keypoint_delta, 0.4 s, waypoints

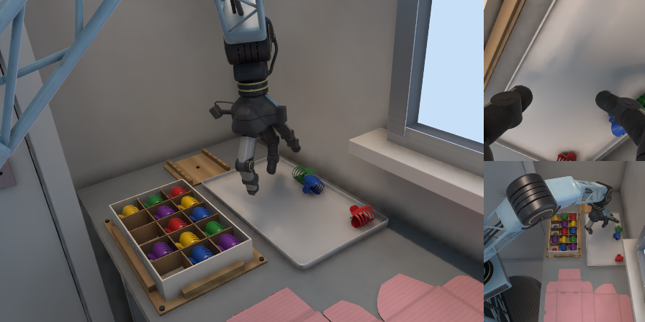R 8 438 789, 4 100 -6, 46 4 89, 69, tips 0 -47 176, 30 125 157, 0 45 178, -30 125 157. Base. Camera 527, -4 46 89, 100 8 0

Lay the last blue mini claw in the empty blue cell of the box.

R542500517561500495440501519t500500500i500500500m500500500r500500499 B500500500
